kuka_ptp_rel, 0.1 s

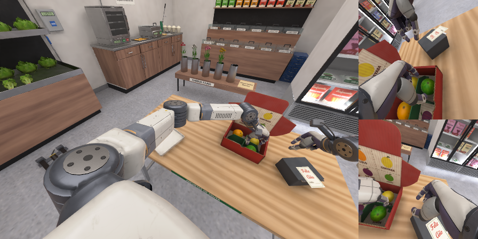R joints 71 32 -72 78 56 -55 58, 714 -105 168, 4 36 -93, 100 -5 2, 14, tips 15 27 124, 15 67 125, 7 44 74, -10 40 66, -21 39 59. L joints 72 21 -79 66 79 -50 -7, 676 27 99, -2 -3 -100, -65 76 -1, 37, tips 14 -11 124, 15 -82 126, 6 -44 64, -10 -42 58, -22 -41 52. Torso joints 672. Base. Head 43 42. Camera 111 57 630, 54 50 -67, 68 -73 0

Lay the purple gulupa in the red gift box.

R: GRIP(13.4)
L: PTP_REL {A1 0.63, A2 2.93, A3 -0.64, A4 2.91, A5 1.06, A6 -0.03, A7 0.18}
L: GRIP(37.8)
L: SET_middle({middle_x 0.0, middle_y 0.1, middle_z 1.8})
L: SET_ring({ring_x 0.0, ring_y 0.3, ring_z 1.9})
L: SET_little({little_x -0.1, little_y 0.2, little_z 1.6})
